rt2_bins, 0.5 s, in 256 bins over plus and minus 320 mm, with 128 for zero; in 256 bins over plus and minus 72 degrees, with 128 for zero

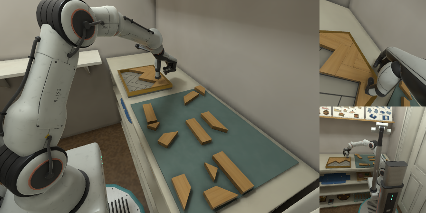R 638 489 893, 0 2 -100, 86 51 1, 27, tips 24 33 155, 23 100 157, 9 62 105, -14 57 93, -30 55 85. Base. Camera 272 -312 1326, 31 73 -61, 92 -39 0

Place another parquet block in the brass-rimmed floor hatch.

0 137 69 128 128 129 111 206 128 128 128 128 128 128 128 128 128 128 128 128 128 128 128 128 128 128
